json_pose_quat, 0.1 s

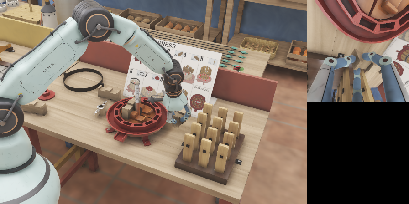R 479 -363 91, 23 -3 -97, 96 -13 23, 22, tips 0 -15 143, 20 9 145, -19 8 145. Base. Camera -554 -740 946, 74 35 -58, 43 -90 2
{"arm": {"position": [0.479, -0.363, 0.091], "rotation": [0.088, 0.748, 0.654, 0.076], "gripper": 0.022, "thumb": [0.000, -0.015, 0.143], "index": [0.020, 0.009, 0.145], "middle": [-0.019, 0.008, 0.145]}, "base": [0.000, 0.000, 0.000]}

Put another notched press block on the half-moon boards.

{"arm": {"position": [0.465, -0.329, 0.129], "rotation": [0.093, 0.735, 0.667, 0.082], "gripper": 0.007, "thumb": [0.000, 0.006, 0.131], "index": [-0.015, -0.007, 0.121], "middle": [0.015, -0.008, 0.121]}}
